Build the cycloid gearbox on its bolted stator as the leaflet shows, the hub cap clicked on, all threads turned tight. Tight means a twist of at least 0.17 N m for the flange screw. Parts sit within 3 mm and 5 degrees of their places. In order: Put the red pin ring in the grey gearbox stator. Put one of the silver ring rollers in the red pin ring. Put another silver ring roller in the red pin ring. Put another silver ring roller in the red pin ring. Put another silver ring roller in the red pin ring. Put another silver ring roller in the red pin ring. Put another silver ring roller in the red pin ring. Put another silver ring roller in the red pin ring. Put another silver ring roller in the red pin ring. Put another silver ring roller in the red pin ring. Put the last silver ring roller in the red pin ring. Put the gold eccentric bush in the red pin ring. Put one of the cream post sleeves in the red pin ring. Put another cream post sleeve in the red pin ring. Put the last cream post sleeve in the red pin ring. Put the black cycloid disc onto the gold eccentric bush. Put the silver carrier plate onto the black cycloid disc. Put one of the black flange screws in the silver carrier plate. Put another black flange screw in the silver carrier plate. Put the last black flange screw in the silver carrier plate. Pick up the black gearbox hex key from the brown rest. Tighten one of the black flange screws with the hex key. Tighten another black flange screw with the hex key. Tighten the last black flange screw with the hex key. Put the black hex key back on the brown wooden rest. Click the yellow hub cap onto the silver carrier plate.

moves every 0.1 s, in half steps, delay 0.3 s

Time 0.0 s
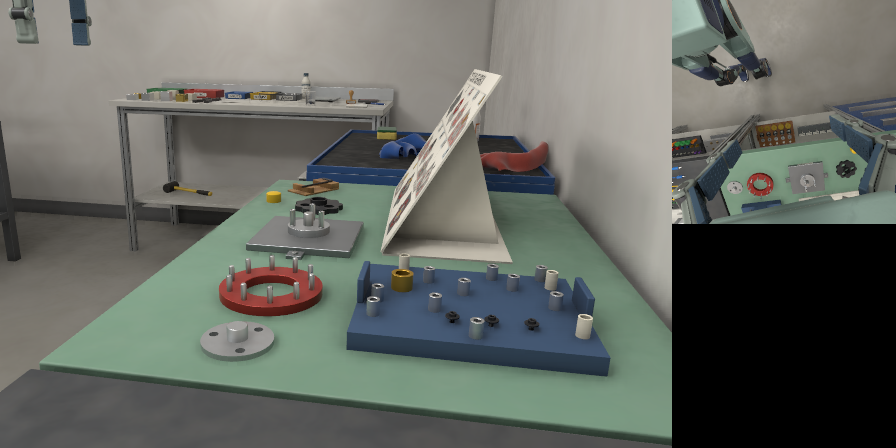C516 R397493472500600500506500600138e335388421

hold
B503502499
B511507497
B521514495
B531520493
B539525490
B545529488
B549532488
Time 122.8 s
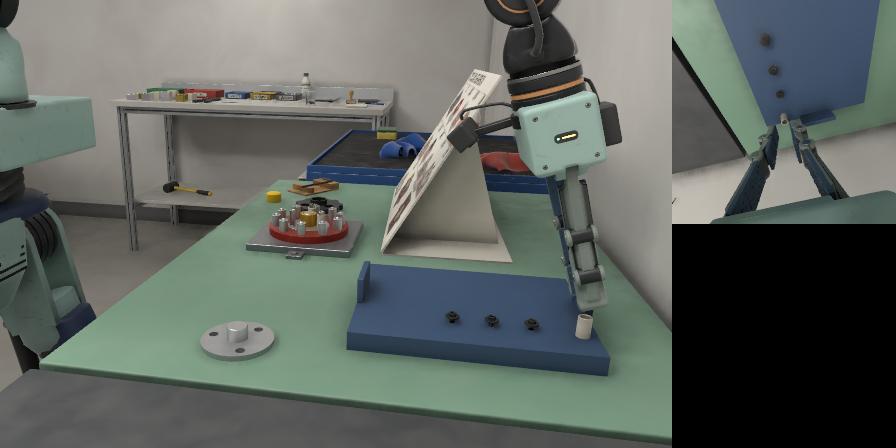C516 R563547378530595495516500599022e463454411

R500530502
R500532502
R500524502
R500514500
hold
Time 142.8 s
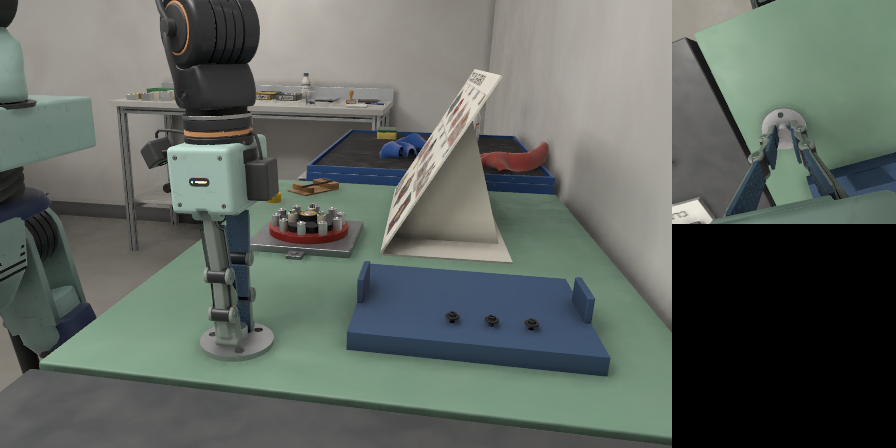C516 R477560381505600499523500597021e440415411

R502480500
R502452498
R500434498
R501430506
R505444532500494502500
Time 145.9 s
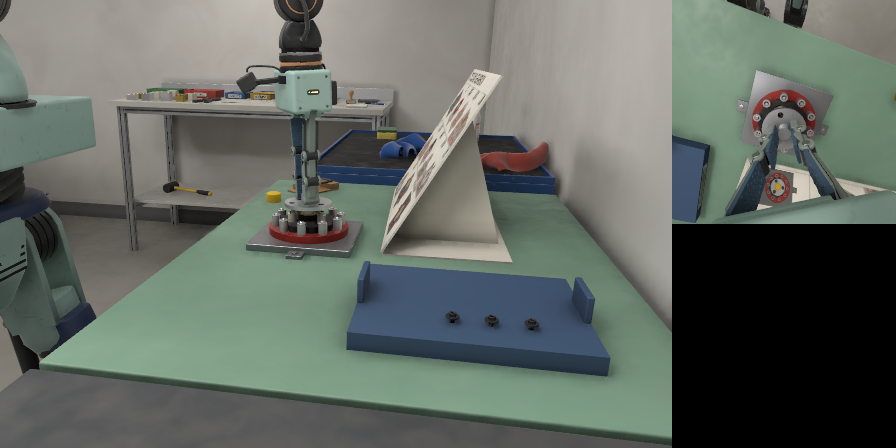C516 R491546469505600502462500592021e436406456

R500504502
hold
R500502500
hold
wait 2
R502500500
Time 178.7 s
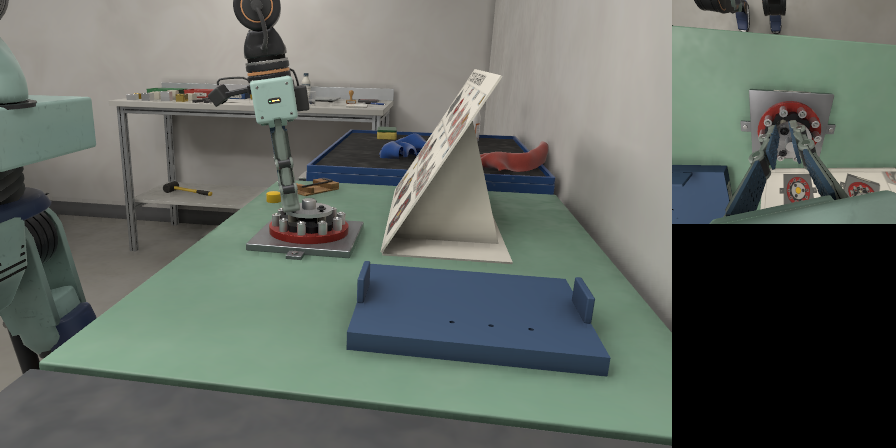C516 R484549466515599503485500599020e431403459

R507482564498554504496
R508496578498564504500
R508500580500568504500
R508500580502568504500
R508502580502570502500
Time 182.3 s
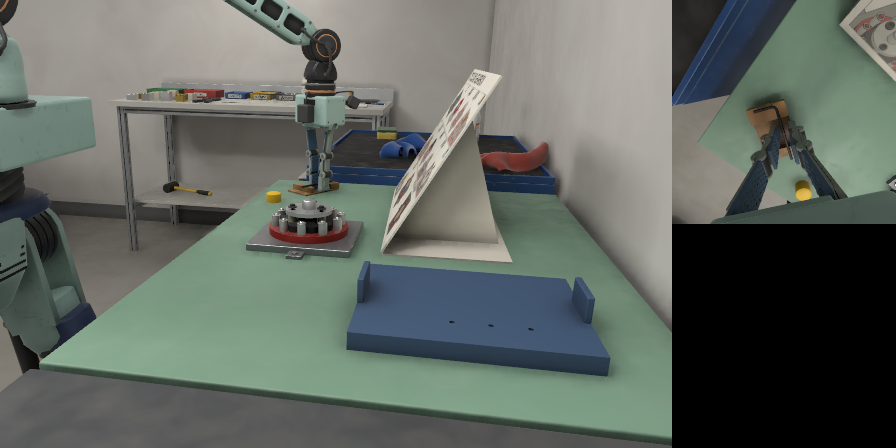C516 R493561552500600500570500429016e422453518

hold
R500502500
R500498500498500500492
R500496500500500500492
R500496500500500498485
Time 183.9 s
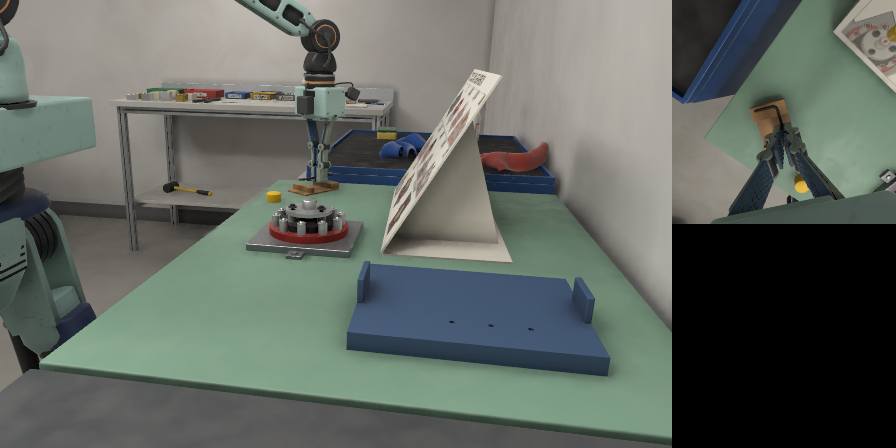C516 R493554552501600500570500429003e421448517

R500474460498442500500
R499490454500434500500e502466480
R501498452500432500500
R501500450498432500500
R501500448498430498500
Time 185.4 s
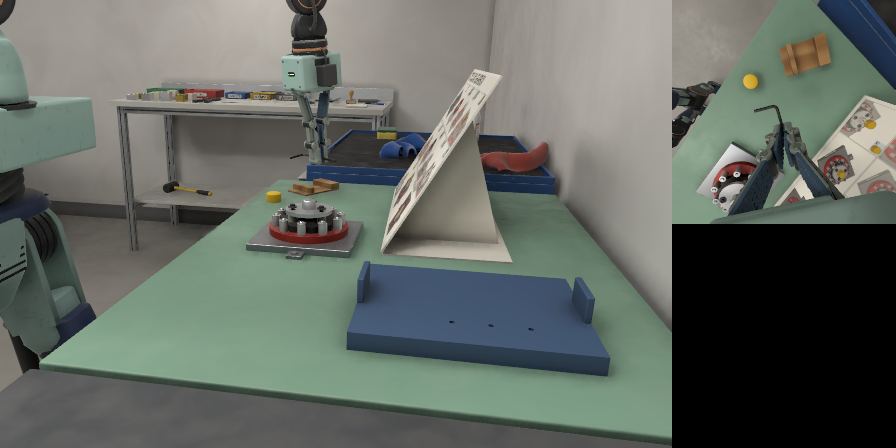C516 R494540516509599510568487572003e425413488

R499498436533460491500e541492387
R500500440535470490500e540506381
R502500441539480492500e539516375
R502498443543486492500e537528376
R500496446547496491500e534538376
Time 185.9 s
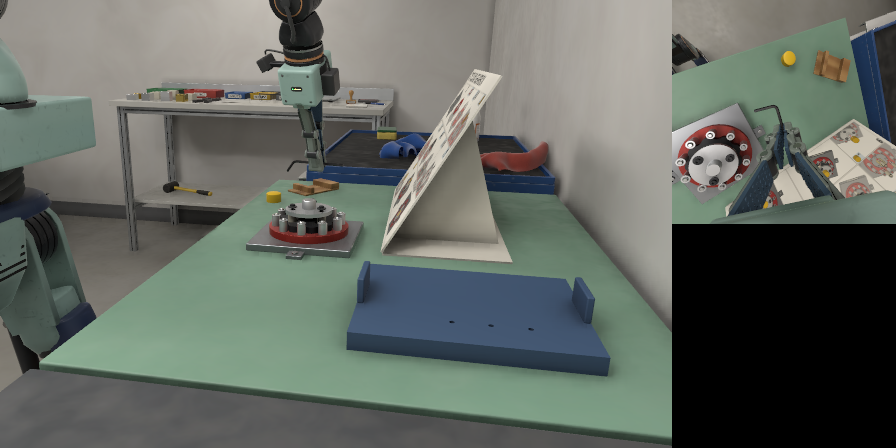C516 R494540498510592537525462589003e435406458

R501496448549504491500e530548378
R503496449551508491500e528560383
R503498451549510489500
R503498449549510487500
R501496450549510487500
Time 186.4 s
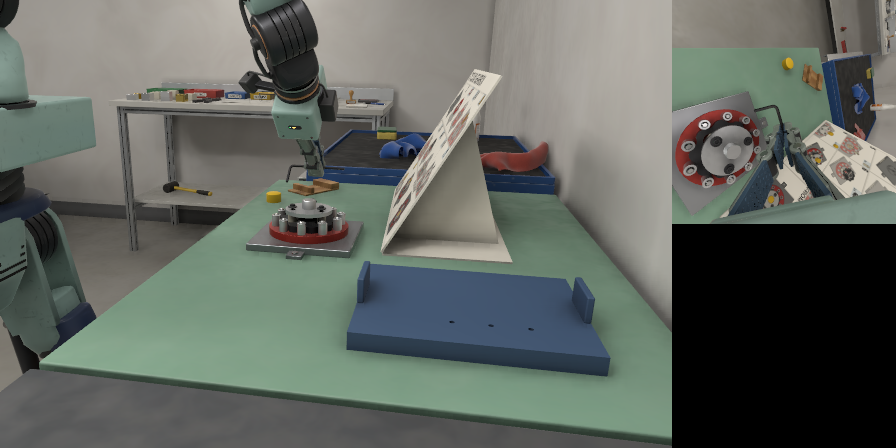C516 R494539483514569571513427568003e444414425

R503496449549512487500
R501498452547512487500
R501502456541510486500
R501510466533508489500
R500518480521504494500
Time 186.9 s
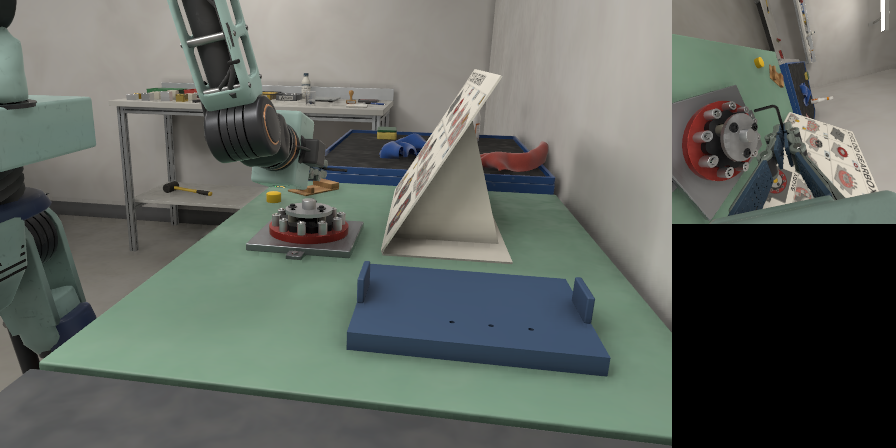C516 R495538470526532591509405531003e448436396

R499520492510502497500
R500512498
hold
R500502500
hold
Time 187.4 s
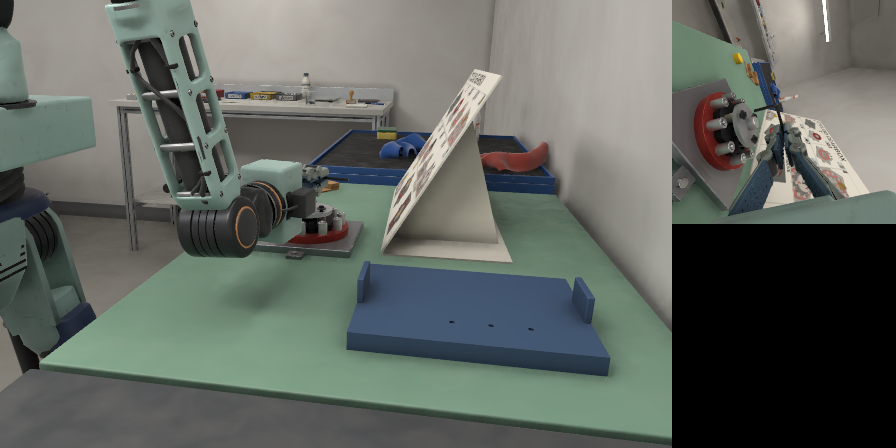C516 R495541461534500594500400500003e448458383

hold
hold
R500506500506500497500
R500512500510500497500
R502510498
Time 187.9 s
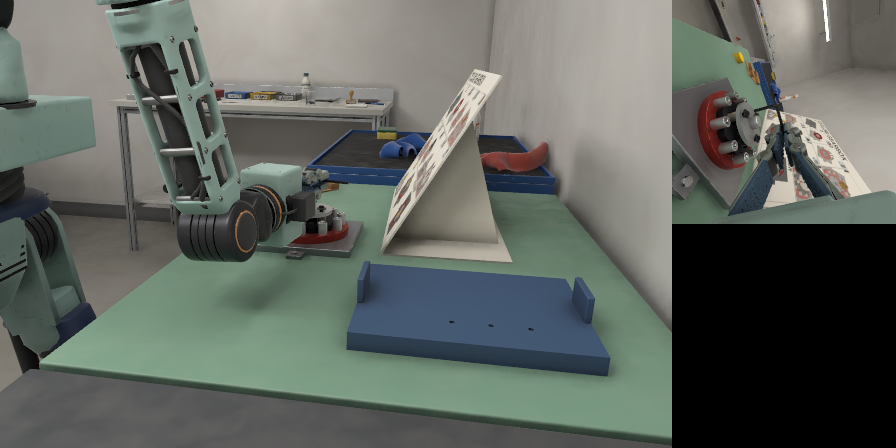C516 R495542461534500594500400500003e448458383

hold
R500500500
hold
hold
hold
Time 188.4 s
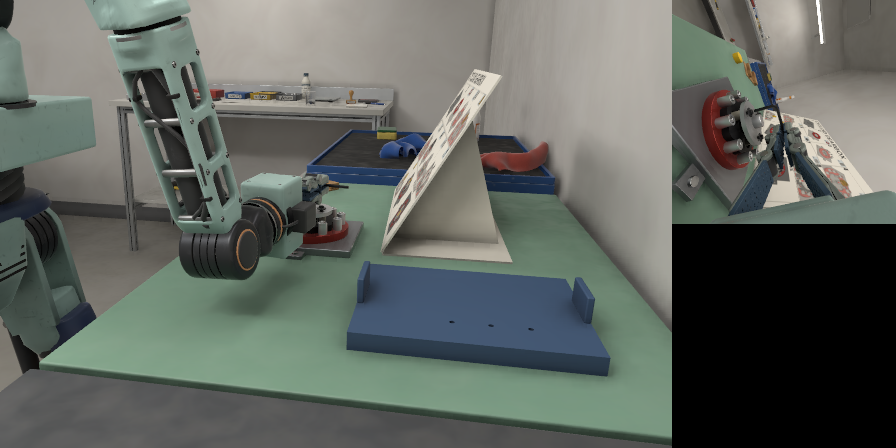C516 R495544460534496594499400496003e448463382

R500502500
hold
R500504500
R500504500
R500504500
R500504500
R500504500
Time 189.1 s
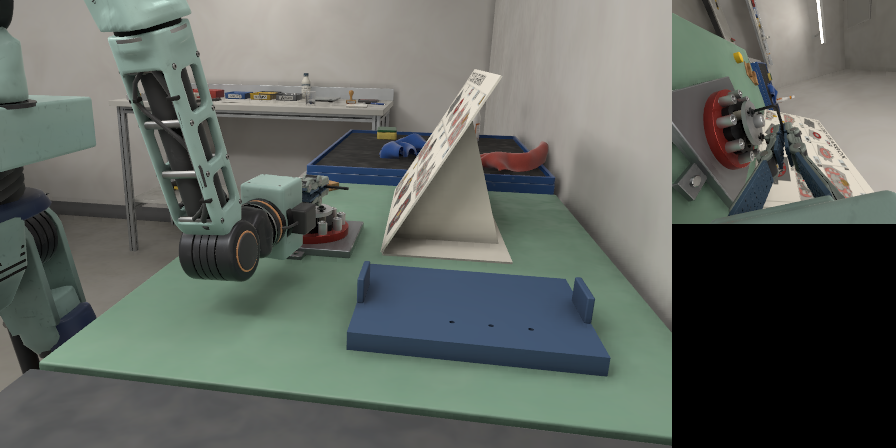C516 R495544460534496594499400496003e448463382

hold
hold
hold
hold
R500500500500500500512
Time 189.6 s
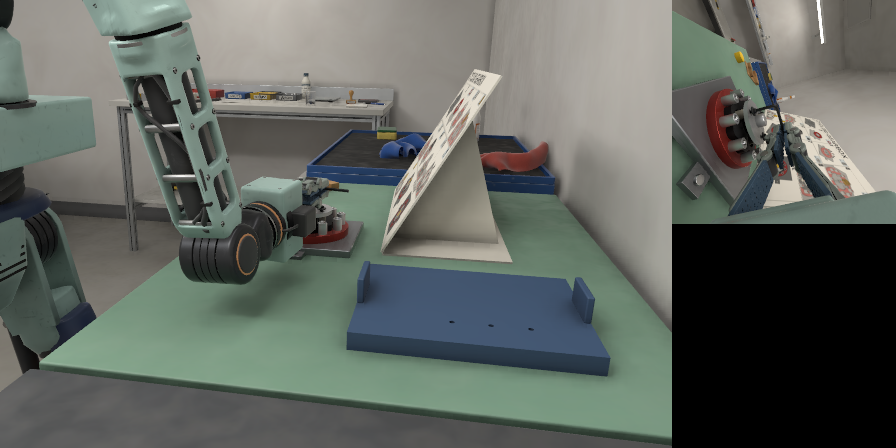C516 R495545460534496594499400496003e449464382

hold
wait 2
R500502498
R494502483
R489500469
R487496467490500503500
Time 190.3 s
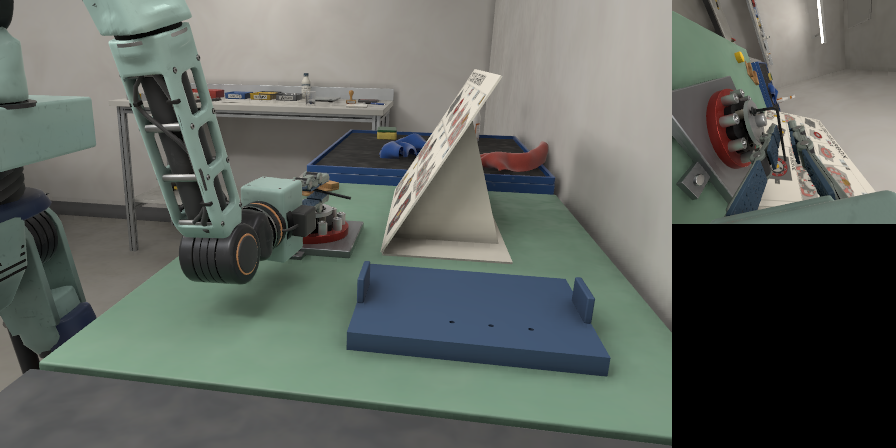C516 R495545460534496594499400496018e449464382

R492494477479500508500
R495490488467500511500
R498486496459500514500
R498484498455498517500e493376567
R500484498455498517500e488380580
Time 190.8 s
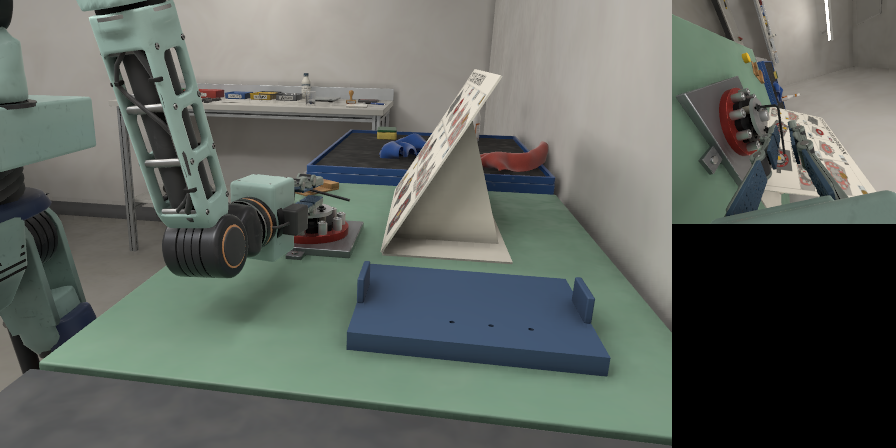C516 R493544454535504594502400504018e446457381

R500486498455500517500
R498486498455500517500
R500484498455498517500
R502486500455498517500
R505490510453500517500
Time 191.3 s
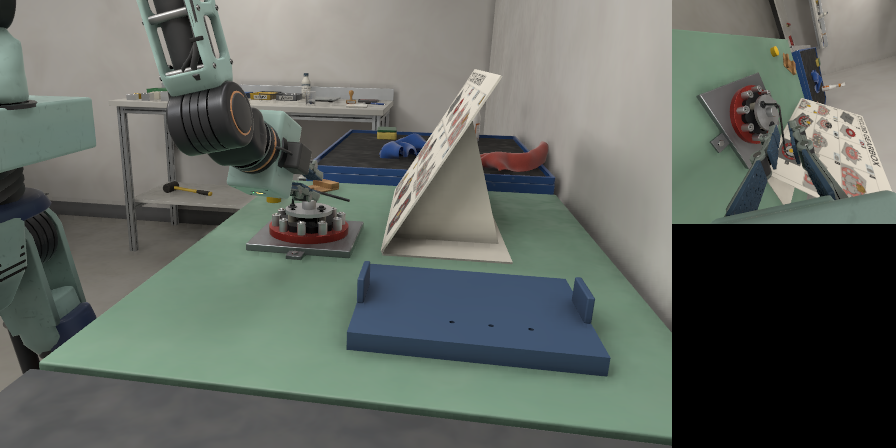C516 R493540453531546583516411543018e442426399

R510492521455500517500
R515496533455498517500
R522500540453500517500
R525502544455500517500
R525502546455500517500
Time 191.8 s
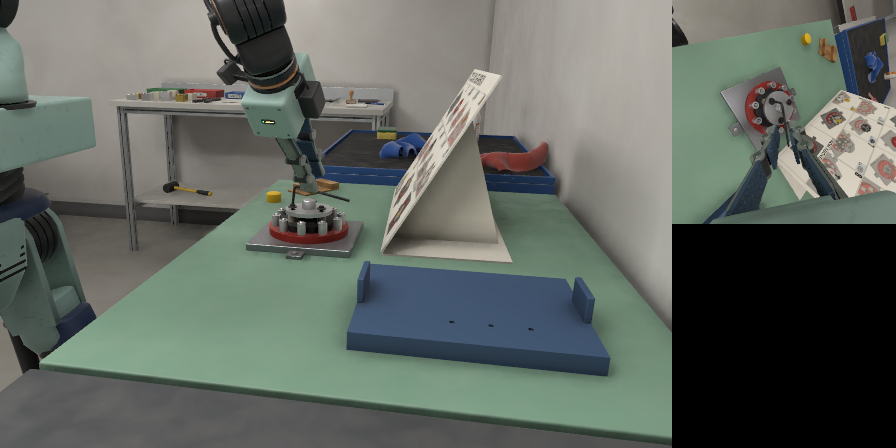C516 R494537455521580556528440575018e435406424

R523502544455500517500
R522506538455500515482
R518524516465500512500
R514542495479502508500
R506542483490502503500
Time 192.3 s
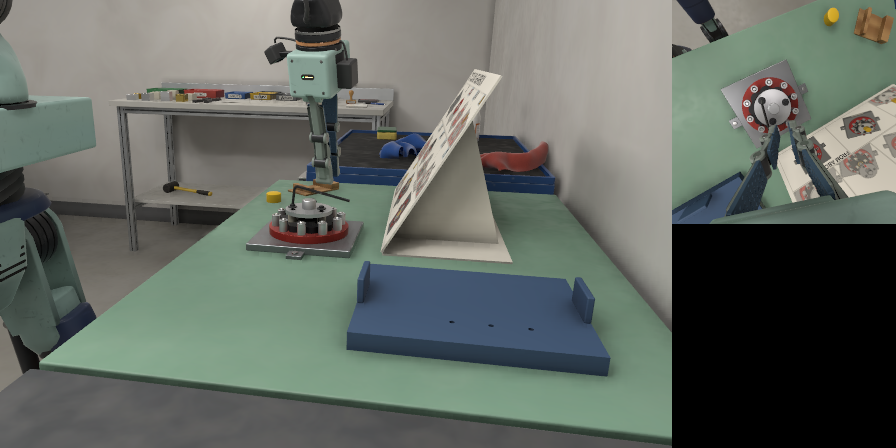C516 R500537467506598519534480592018e434405455

R503530486496500500500
R499514492
R500504498
hold
hold
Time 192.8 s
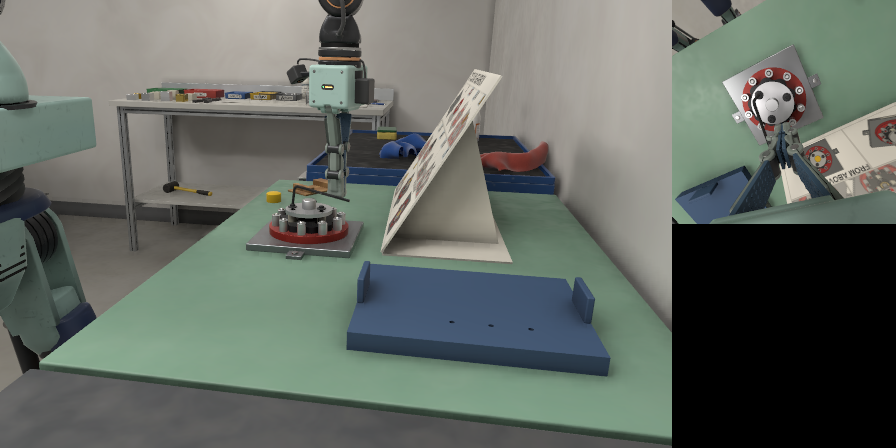C516 R503545467500600500535500594000e440414468

R493502471
R482502440
R454500424
R424500429
R397500458
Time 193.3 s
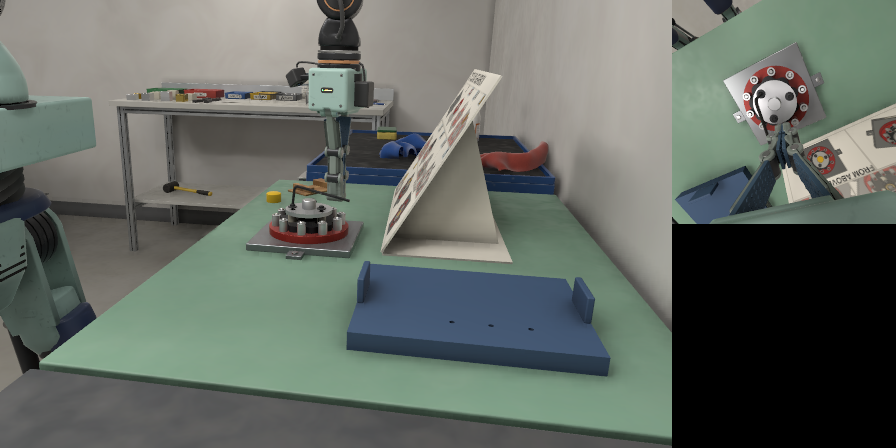C516 R502545464500600499535501594000e440413467

R385500498
R392500545
R414500585
R459500611e466496562
R506500616e487514568
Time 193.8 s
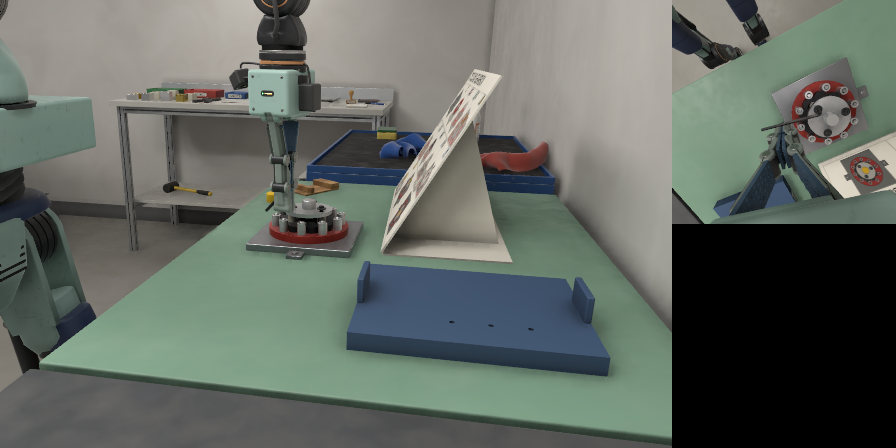C516 R481546451501600500535500594000e431403458

R555502605e514532559
R592502577e539542544
R614500529e556546520
R619500484e564544495
R600500435e559532468
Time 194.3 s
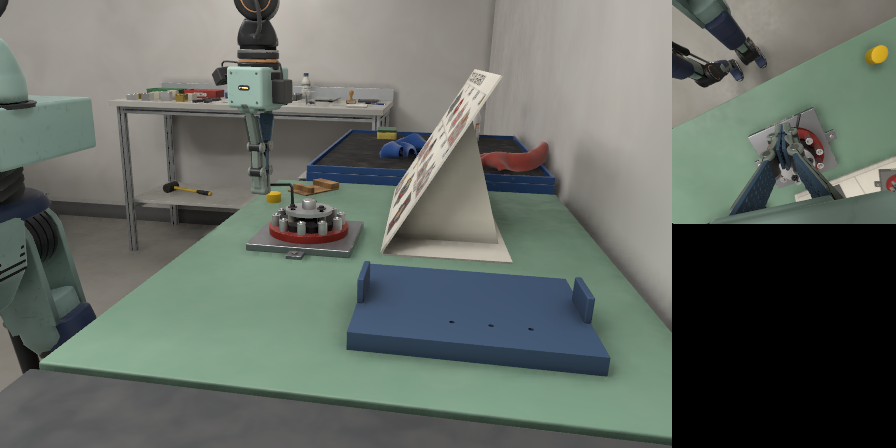C516 R472546476500600499535501594000e424404473

R570500400e547516449
R520500383e522492439
R472500384e498474440
R426498409e473460451
R396498442e454452466
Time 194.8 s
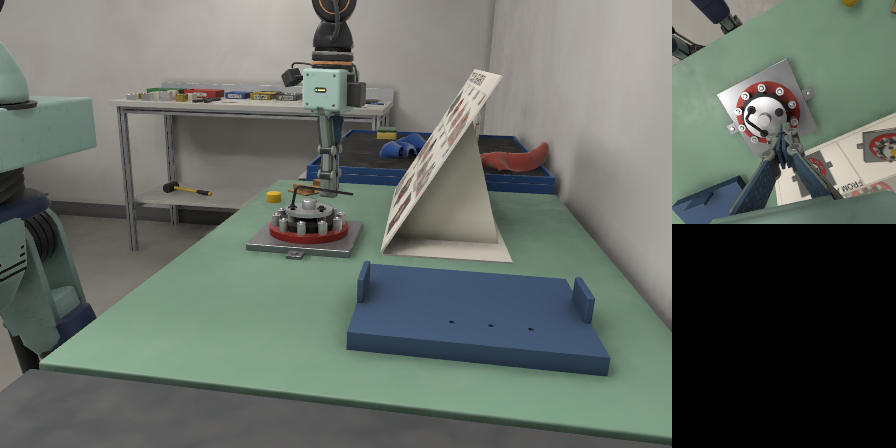C516 R500546474499600499535501594000e439414471

R383498492e443454490
R387500540e439464512
R414502581e448478538
R453500607e464494556
R502500618
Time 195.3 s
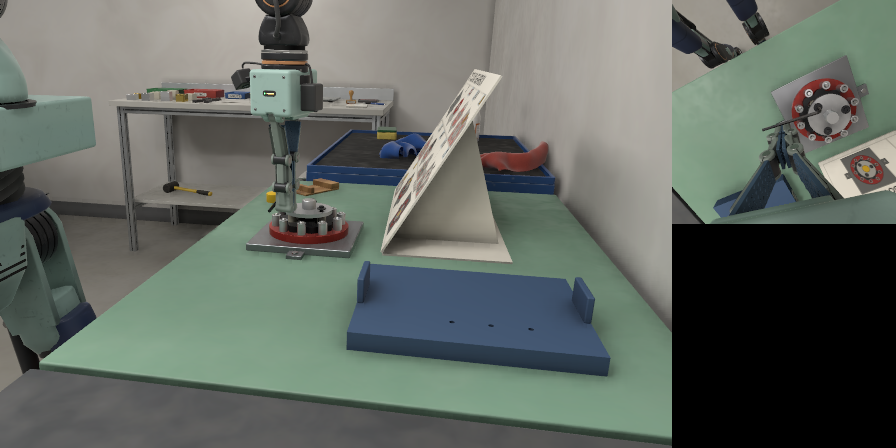C516 R482546451501600500535499594000e432404459

R547502610
R588502577
R613500539
R617500486
R605502441
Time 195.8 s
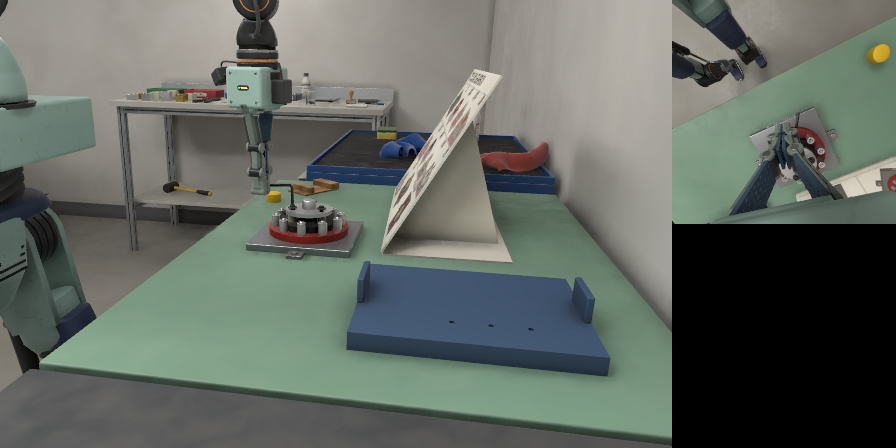C516 R474546478500600499535501594000e424404473

R570500402
R530498382
R476498386
R434500402
R400500442e455454470
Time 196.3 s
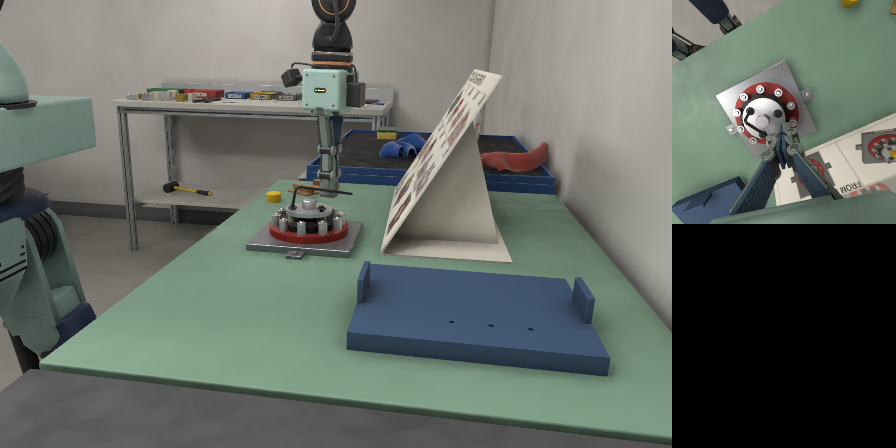C516 R500546474499600499535501594000e439414471

R382498484e441454492
R387498536e439462514
R409500576e445474534
R451502606e463494554
R494502619e482510564
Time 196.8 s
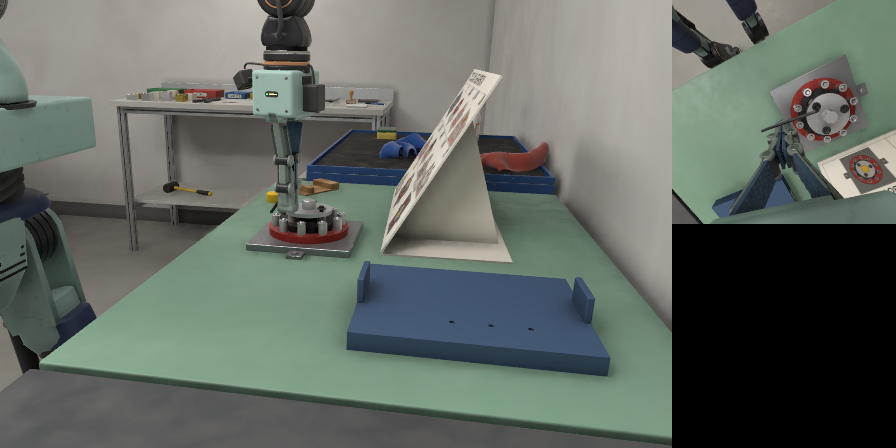C516 R482546451501600500535499594000e432404459

R545502608e510528561
R583502586
R611500541
R618500496
R601500449
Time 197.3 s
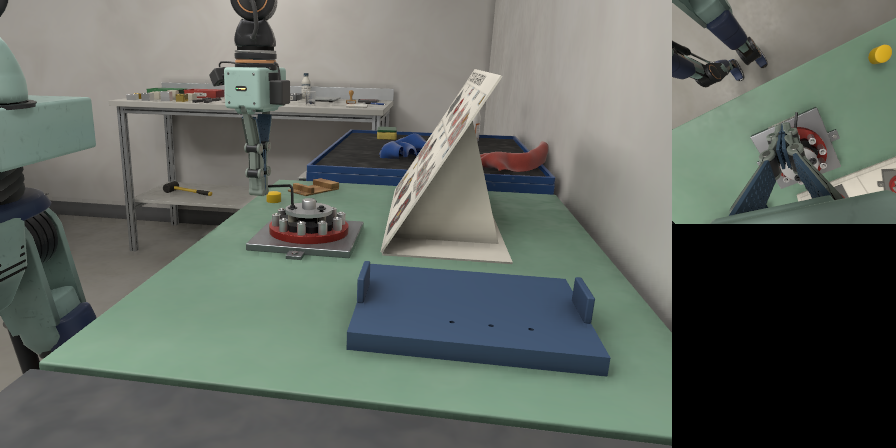C516 R471546475500600499535501594000e424404473

R576500420
R544500417
R515500434
R502498464
hold
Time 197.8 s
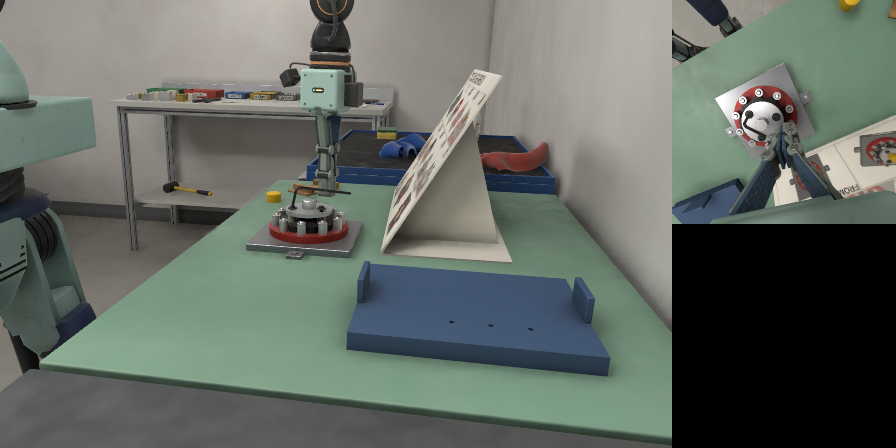C516 R499546476499600499535501594000e439414472

hold
R500502500
hold
hold
hold
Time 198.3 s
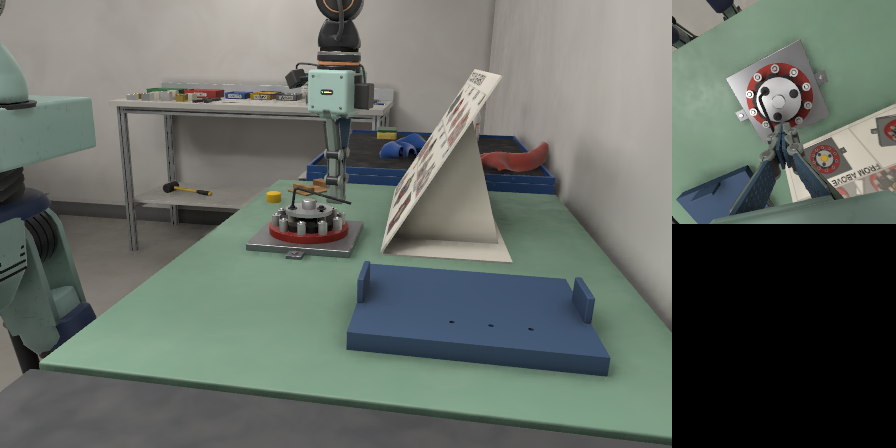C516 R503546464500600500535500594000e441414467

R489500471
R472498443
R445498431
R418498442
R393500475
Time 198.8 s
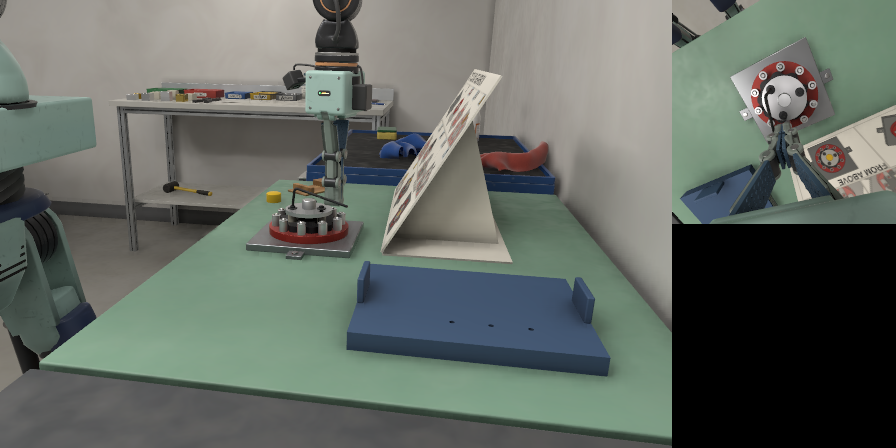C516 R501546460500600499535501594000e441413466

R385500514
R401500558
R427500594
R473500613e473502565
R520500615e495520567
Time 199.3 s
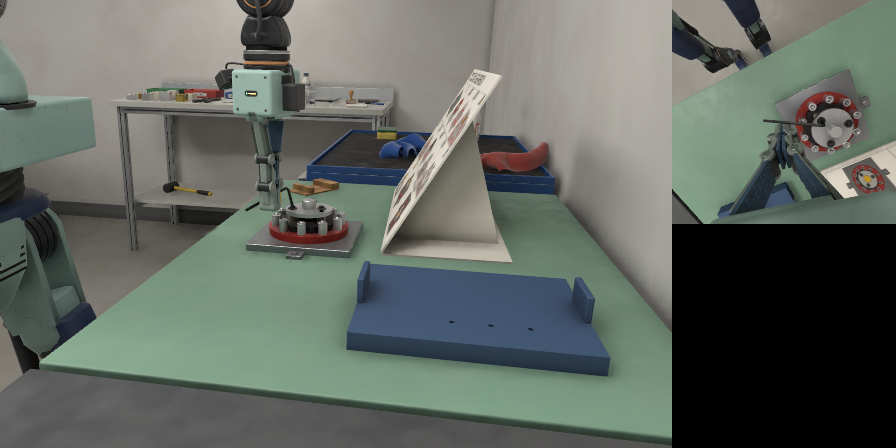C516 R476546453501600500535500594000e430403459

R568502598e522536556
R601502566e544546540
R616502516e560546514
R613500468e563540488
R593500424
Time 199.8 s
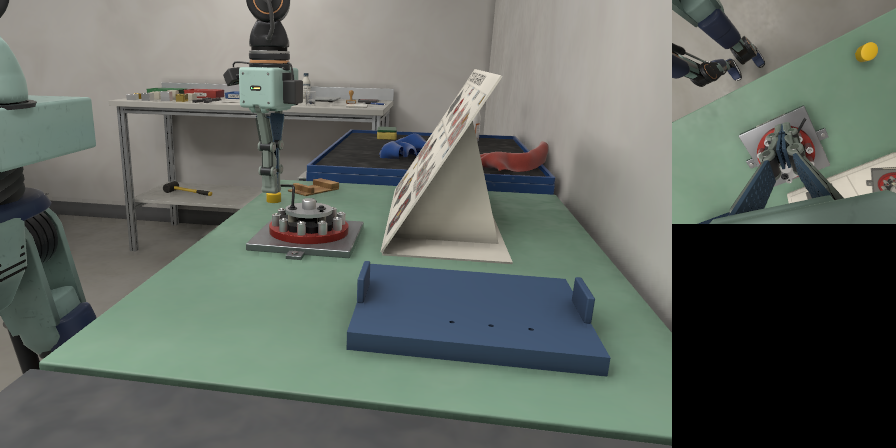C516 R479546481500600499535501594000e425405474

R558500396
R508500383
R462498387
R417498416
R390498451
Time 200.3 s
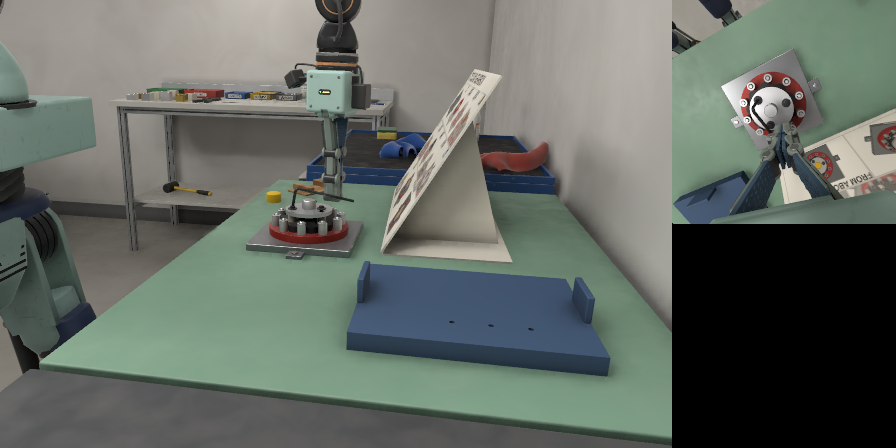C516 R502546465499600500535501594000e440414470

R382500504
R390500549
R421500589
R461500611
R512502615
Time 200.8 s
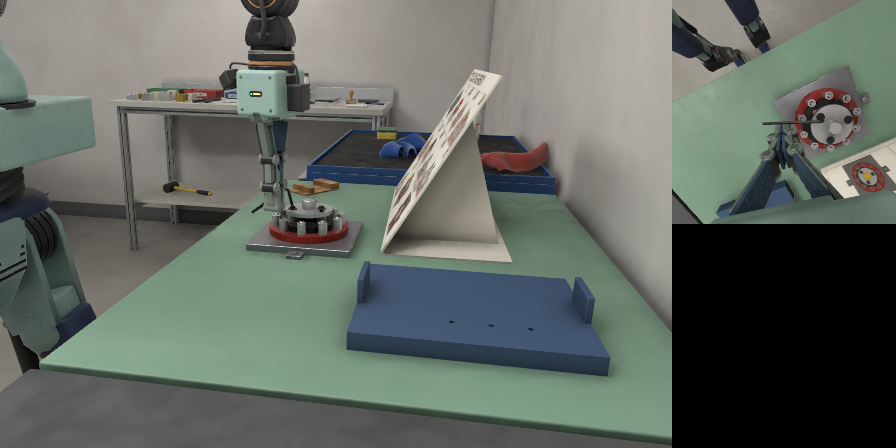C516 R477546453501600500535499594000e431403459

R555502605
R588502573e535542547
R602500538e547544527
R593500505e547536505
R565498485502500498522e533522491
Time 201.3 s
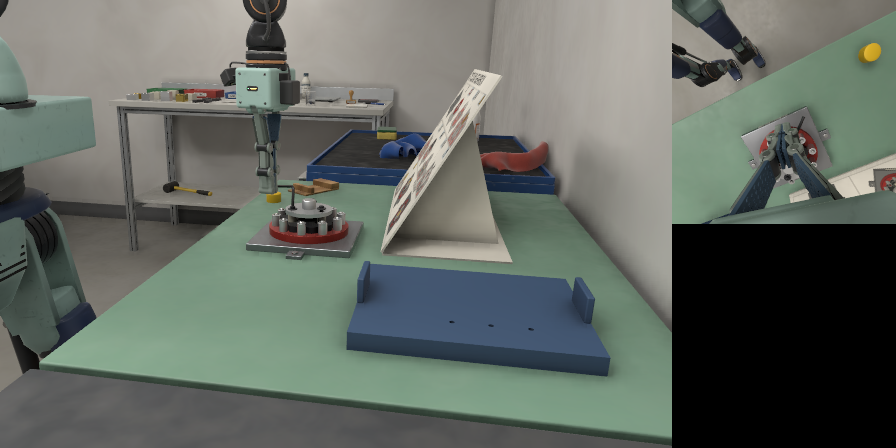C516 R475546479500600499535501594000e425404473

R523480492502500498500e501496490
R490460503502496498500e475476491
R480456500502476502500
R485464489503456506500
R492480481501442510500
